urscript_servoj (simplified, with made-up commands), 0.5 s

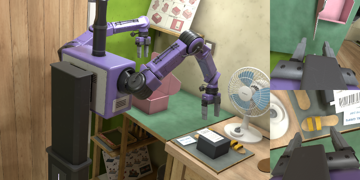R joints 141 20 -2 95 -19 -58 131, 511 -395 125, -5 -20 -98, -97 26 0, 80. L joints 107 23 79 44 -27 -120 -36, 648 215 271, -5 -14 -99, -99 15 3, 47. Torso joints 816. Base. Camera -941 -1041 864, 72 58 -38, 66 -75 10
right: servoj([2.4561, 0.3475, -0.0286, 1.6574, -0.3395, -1.0132, 2.2847])
right: rq_move(37)
left: servoj([1.8606, 0.3975, 1.3720, 0.7643, -0.4628, -2.1007, -0.6253])
left: rq_move(127)
set_torso([0.816])
set_base([0.000, 0.000, 0.0000])

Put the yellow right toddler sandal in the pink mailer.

right: servoj([2.2371, 0.3546, -0.0243, 1.5899, -0.4242, -0.8395, 2.2863])
right: rq_move(145)
left: servoj([1.8607, 0.4031, 1.3720, 0.7730, -0.4650, -2.0969, -0.6248])
set_base([0.000, 0.000, -0.0005])
